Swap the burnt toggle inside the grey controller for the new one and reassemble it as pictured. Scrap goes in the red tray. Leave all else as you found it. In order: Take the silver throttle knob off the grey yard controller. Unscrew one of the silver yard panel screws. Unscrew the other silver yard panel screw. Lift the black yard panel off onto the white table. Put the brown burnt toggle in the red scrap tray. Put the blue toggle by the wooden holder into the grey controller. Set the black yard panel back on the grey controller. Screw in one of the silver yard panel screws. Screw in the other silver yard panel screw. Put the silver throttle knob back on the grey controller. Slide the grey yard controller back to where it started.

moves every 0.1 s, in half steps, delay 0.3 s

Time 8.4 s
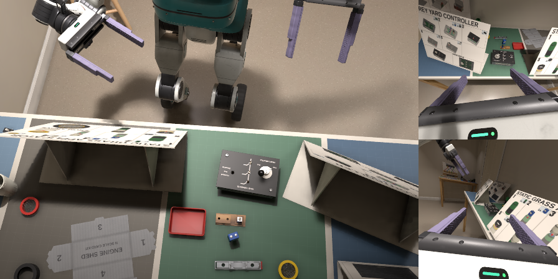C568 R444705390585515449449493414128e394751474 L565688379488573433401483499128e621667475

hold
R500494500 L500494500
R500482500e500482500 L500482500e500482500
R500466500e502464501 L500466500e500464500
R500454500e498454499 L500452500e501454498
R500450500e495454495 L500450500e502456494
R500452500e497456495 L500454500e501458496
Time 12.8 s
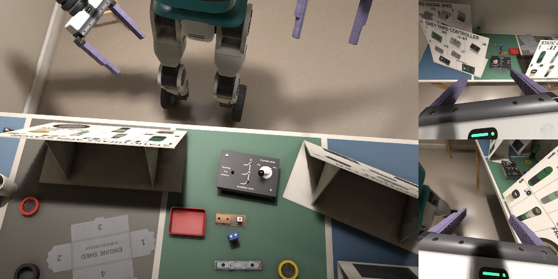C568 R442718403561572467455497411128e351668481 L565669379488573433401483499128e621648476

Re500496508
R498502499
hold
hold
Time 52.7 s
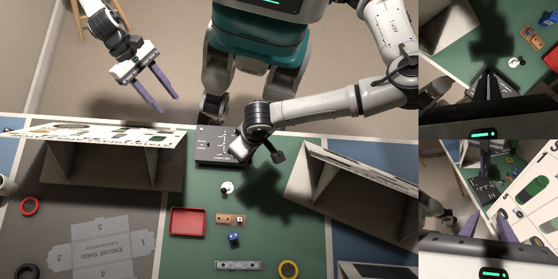C568 R471726367553572455435500424050e403667465 L526743333500600500437500423007e595645338

L500498500500532500500
L500500500500572500500
L500500500500600500500
L500500500500614500500
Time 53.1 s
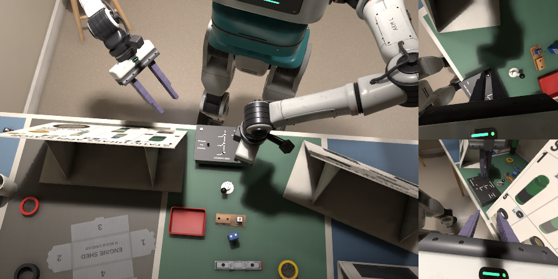C568 R471726367553572455435500424050e403667465 L526743333499600500463500407015e594644339

L500500500500618500500
L500500500500618500500e502508498
L500500500500618500500
L500500500498620500500
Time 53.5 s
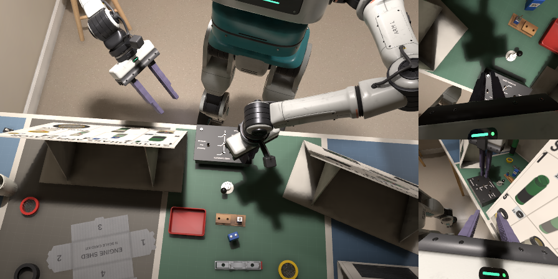C568 R471726367553572455435500424050e403667465 L526743333500600500408500461015e595647338

L500500500500620500500
L500500500500620500500
L500500498500618500500e504506499
L502502500500618500500
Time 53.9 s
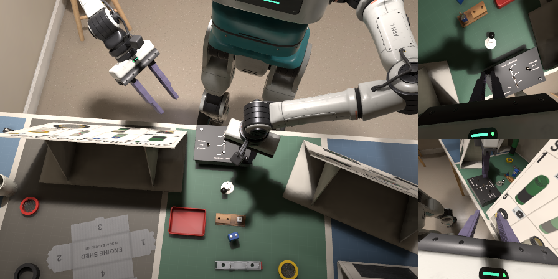C568 R471726367553572455435500424050e403667465 L526743334500600500412500548015e596649338

L500502500500620500500
L500500500500620500500
L500498500500618500500e500502500
L500500500500618500500
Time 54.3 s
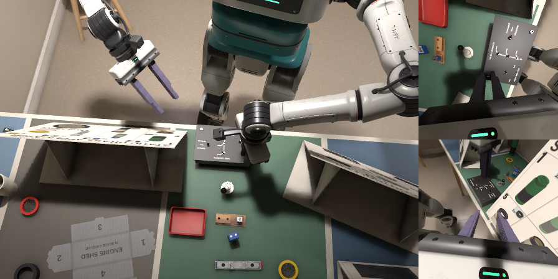C568 R471726367553572455435500424050e403667464 L526743333500600500483500598015e597651337

L500500500500620500500
L500500500500620500500
L500500500500618500500
L500500500500618498500e498502500
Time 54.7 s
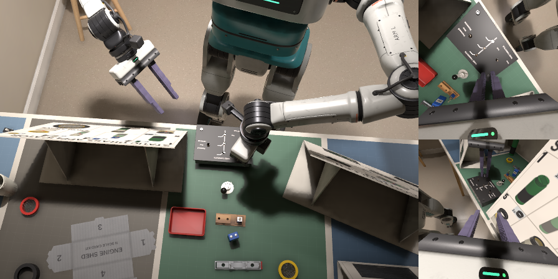C568 R471726367553572455435500424050e403667464 L526743333500600499566500575015e597653337

L500500500500620498500
L498500500500620500500
L500500500500618500500
L502500500500616500500e500502500
